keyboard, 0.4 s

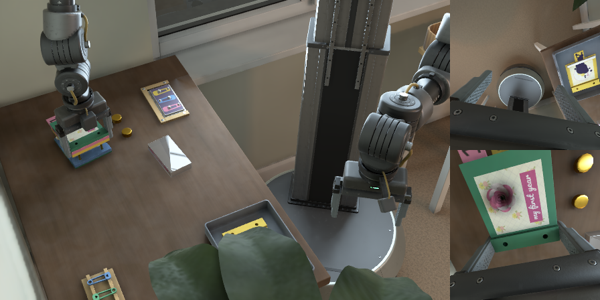R -338 1124 1106, 0 100 0, 81 0 58, 100. L 264 1002 786, 0 100 0, -98 0 19, 110. Base. Camera 1181, -1 72 69, 100 1 0

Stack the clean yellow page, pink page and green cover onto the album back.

R> f7 w1 x8
